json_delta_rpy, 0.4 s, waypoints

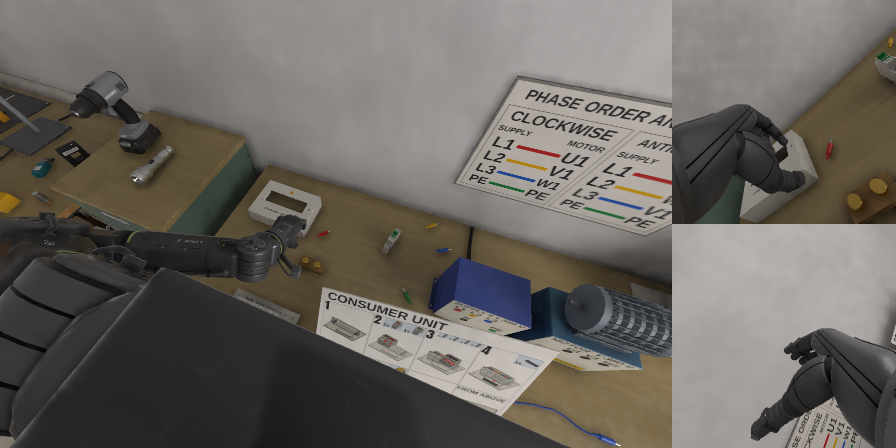R 452 -381 1492, 85 52 7, 53 -84 -15, 81, tips 13 -10 103, 18 89 104, 3 89 105, -11 90 102, -24 88 86. L 382 237 940, 28 3 -96, -96 1 -28, 23, tips 13 -14 105, 13 -64 105, 5 -37 62, -8 -34 56, -18 -33 51. Base. Head 22 58. Camera 121 25 1515, 49 20 -85, 38 -93 0

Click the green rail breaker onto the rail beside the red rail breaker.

{"right": {"position": {"x": -3.9, "y": 0.3, "z": 1.3}, "rotation": {"roll": 0.0, "pitch": -0.2, "yaw": 0.0}}, "left": {"position": {"x": -2.4, "y": -0.1, "z": 0.9}, "rotation": {"roll": 0.0, "pitch": -0.2, "yaw": 0.0}, "thumb": {"thumb_x": 0.3, "thumb_y": 0.0, "thumb_z": -0.8}, "index": {"index_x": 0.2, "index_y": -0.1, "index_z": -0.1}, "middle": {"middle_x": 0.0, "middle_y": 0.0, "middle_z": -0.1}, "ring": {"ring_x": -0.1, "ring_y": 0.2, "ring_z": -0.4}, "little": {"little_x": 0.2, "little_y": 0.0, "little_z": 0.1}}, "base": {"forward": 25.7, "left": 0.3, "turn_left": 0.0}, "head": {"pan": -0.1, "tilt": 0.0}}
